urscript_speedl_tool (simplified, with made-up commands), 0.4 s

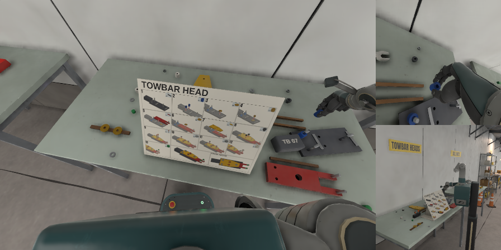R 534 441 320, 1 100 -1, 61 0 79, 14, tips 16 31 124, 25 61 126, 7 60 126, -10 41 57, -21 41 52. Base. Head -3 59. Camera 541, 0 86 51, 100 0 0

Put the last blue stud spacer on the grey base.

speedl(in_tool([-0.066, -0.221, -0.028, 0.00, 0.00, -0.05]), a=5)
rq_move(255)
set_thumb([0.000, 0.000, 0.000])
set_index([0.000, 0.000, 0.000])
set_middle([0.000, 0.000, 0.000])
set_ring([-0.002, 0.006, -0.003])
set_little([-0.001, 0.002, -0.002])
set_base([0.000, 0.000, 0.000])
set_head([0.00, 0.00])
